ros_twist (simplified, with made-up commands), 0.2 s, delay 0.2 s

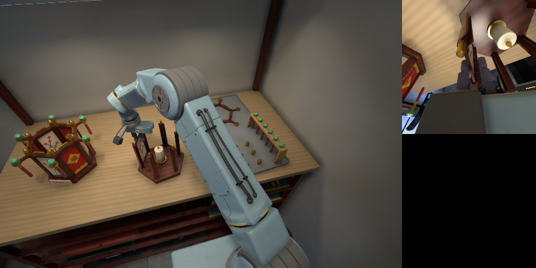R 604 280 165, 1 0 -100, -34 -94 0, 16. Base. Camera 18 164 747, 67 -18 -72, -25 -97 0

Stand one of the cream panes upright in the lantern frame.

twist: {linear: {x: 0.002, y: 0.007, z: 0.077}, angular: {x: 0.00, y: 0.00, z: 0.00}}
gripper: {position: 0.016}
cmd_vel: {linear: {x: 0.000, y: 0.000}, angular: {z: 0.00}}
